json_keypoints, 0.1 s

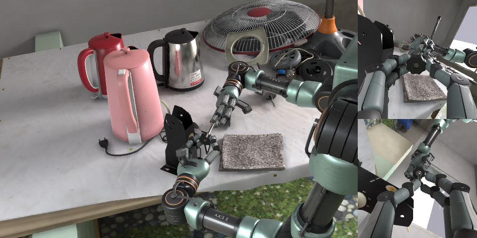R 508 -76 169, -15 98 -12, -57 1 82, 3, tips 0 -2 143, 12 22 147, -12 13 145. L 497 6 166, 18 -98 13, -95 -14 28, 24, tips 0 20 145, 12 -21 146, -12 -21 146. Camera -48 902 1004, 47 -66 -58, -85 -52 -9
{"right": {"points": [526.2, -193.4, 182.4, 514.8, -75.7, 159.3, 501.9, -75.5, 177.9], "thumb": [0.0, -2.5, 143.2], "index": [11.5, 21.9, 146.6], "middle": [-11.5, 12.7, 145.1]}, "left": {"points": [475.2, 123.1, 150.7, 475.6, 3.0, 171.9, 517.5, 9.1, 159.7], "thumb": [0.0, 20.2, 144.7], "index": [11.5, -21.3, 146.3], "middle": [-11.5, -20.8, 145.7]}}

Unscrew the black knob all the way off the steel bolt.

{"right": {"points": [525.5, -190.7, 182.5, 518.3, -73.0, 153.3, 497.0, -72.6, 184.0], "thumb": [0.0, -18.5, 145.2], "index": [11.5, 22.3, 146.7], "middle": [-11.5, 22.7, 145.1]}, "left": {"points": [475.8, 120.8, 151.1, 483.2, 1.7, 170.5, 511.3, 5.8, 162.3], "thumb": [0.0, -7.7, 130.9], "index": [11.5, 3.4, 135.5], "middle": [-11.5, 2.1, 136.9]}}
